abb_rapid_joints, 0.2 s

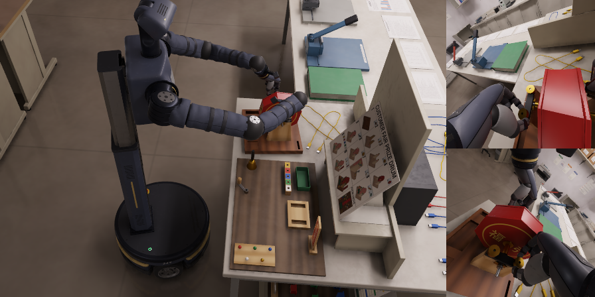R joints 76 17 -87 56 106 -52 -45, 646 -15 178, 0 2 -100, 28 96 2, 9, tips 16 30 124, 16 63 125, 7 45 63, -10 43 56, -22 42 51. L joints 53 29 -57 93 29 -90 82, 609 147 180, -2 -18 -98, -86 -50 11, 10, tips 15 -29 124, 15 -62 125, 7 -45 62, -10 -43 56, -22 -41 51. Torso joints 755. Base. Camera 45 -1425 1535, 14 67 -73, 98 -18 2
T_ROB_R: MoveAbsJ [76.2,17.0,-87.1,56.1,105.9,-52.1,-45.2], vmax, fine, tool0;
T_ROB_R: g_MoveTo 9.1;
T_ROB_R: Set_thumb [15.6,29.6,124.3];
T_ROB_R: Set_index [15.8,62.9,125.2];
T_ROB_R: Set_middle [6.5,44.5,62.8];
T_ROB_R: Set_ring [-10.0,43.0,55.9];
T_ROB_R: Set_little [-21.8,41.7,51.1];
T_ROB_L: MoveAbsJ [52.9,28.9,-57.3,93.4,28.9,-90.2,81.8], vmax, fine, tool0;
T_ROB_L: g_MoveTo 9.6;
T_ROB_L: Set_thumb [15.1,-29.2,124.3];
T_ROB_L: Set_index [15.3,-62.4,125.3];
T_ROB_L: Set_middle [6.9,-45.2,62.4];
T_ROB_L: Set_ring [-9.7,-43.4,55.5];
T_ROB_L: Set_little [-21.9,-41.3,50.9];
Set_torso [755.4];
Set_base [0.0,0.0,0.0];

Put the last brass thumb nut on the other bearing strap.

T_ROB_R: MoveAbsJ [76.0,16.8,-87.1,55.8,105.9,-52.1,-45.4], vmax, fine, tool0;
T_ROB_R: g_MoveTo 0.0;
T_ROB_R: Set_thumb [15.9,39.9,120.9];
T_ROB_R: Set_index [16.4,53.8,122.4];
T_ROB_R: Set_middle [6.5,44.6,62.8];
T_ROB_R: Set_ring [-10.1,43.3,55.7];
T_ROB_R: Set_little [-21.3,41.3,51.7];
T_ROB_L: MoveAbsJ [54.3,28.3,-60.3,93.0,27.1,-91.3,82.8], vmax, fine, tool0;
T_ROB_L: g_MoveTo 0.0;
T_ROB_L: Set_thumb [15.9,-39.2,121.6];
T_ROB_L: Set_index [17.3,-52.4,122.4];
T_ROB_L: Set_middle [6.9,-45.3,62.4];
T_ROB_L: Set_ring [-9.8,-42.8,55.7];
T_ROB_L: Set_little [-21.4,-40.9,51.8];
Set_torso [756.3];
